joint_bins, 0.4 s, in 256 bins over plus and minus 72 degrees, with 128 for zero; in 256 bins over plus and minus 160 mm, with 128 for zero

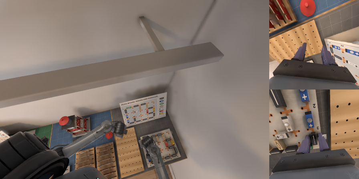R joints 2 10 -50 74 -20 -67 21, 276 -32 39, 0 0 -100, -73 68 0, 30. L joints -22 16 -17 107 -42 -78 -11, 240 170 131, 0 0 -100, 96 26 0, 52. Torso joints 787. Base. Camera 216 35 1020, 42 26 -87, 54 -84 0

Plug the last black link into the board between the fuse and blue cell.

117 132 141 154 118 111 129 81 128 128 128 128 128 128 128 141 128 128 128 128
